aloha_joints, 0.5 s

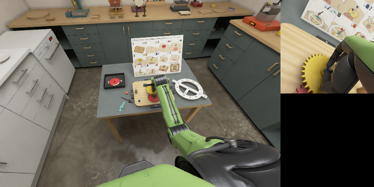R joints 22 11 89 -73 16, 606 -255 46, 3 -1 -100, 96 -28 3, 4, tips 17 33 106, 18 59 108, 6 45 63, -11 43 56. Torso joints 771. Base. Camera 123 -21 669, 59 -17 -79, -27 -96 0
[0.376, 0.184, 1.556, -1.277, 0.279, 0.04, 0.017, 0.033, 0.106, 0.018, 0.059, 0.108, 0.006, 0.045, 0.063, -0.011, 0.043, 0.056, 0.771, 0.000, 0.000, 0.000]

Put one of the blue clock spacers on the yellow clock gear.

[0.374, 0.184, 1.557, -1.279, 0.279, 0.08, 0.018, 0.030, 0.106, 0.018, 0.062, 0.108, 0.006, 0.045, 0.063, -0.011, 0.043, 0.055, 0.771, 0.000, 0.000, 0.000]
